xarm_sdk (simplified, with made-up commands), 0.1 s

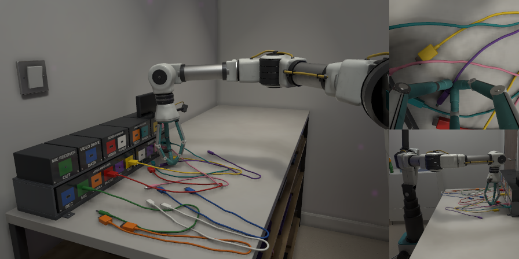R 657 -358 19, -7 -3 -100, -60 80 2, 0, tips 0 -10 200, 4 3 200, -4 3 199. Base. Camera 199 548 393, 37 -89 -25, -93 -38 -1
arm.set_servo_cartesian([657.3, -357.7, 18.5, 178.9, -4.4, -143.1])
arm.set_gripper_position(2)
arm.move_thumb(0.0, -9.9, 199.7)
arm.move_index(3.9, 2.6, 200.3)
arm.move_middle(-4.1, 3.4, 198.7)
base.move(0.0, 0.0, 0.0)

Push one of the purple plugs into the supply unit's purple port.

arm.set_servo_cartesian([657.2, -357.5, 18.4, 179.0, -4.4, -143.2])
arm.set_gripper_position(32)
arm.move_thumb(0.0, 2.5, 194.7)
arm.move_index(-11.5, -6.5, 192.8)
arm.move_middle(7.5, -4.1, 193.3)
